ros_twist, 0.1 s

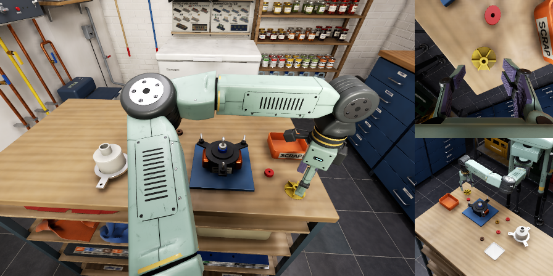R 492 -337 57, 0 0 -100, 71 -70 0, 70. Base. Camera 239 -17 474, 75 -16 -65, -21 -98 0

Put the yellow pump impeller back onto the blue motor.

twist: {linear: {x: 0.000, y: 0.002, z: -0.030}, angular: {x: -0.01, y: 0.00, z: -0.04}}
gripper: {position: 0.070}
cmd_vel: {linear: {x: 0.000, y: 0.000}, angular: {z: 0.00}}
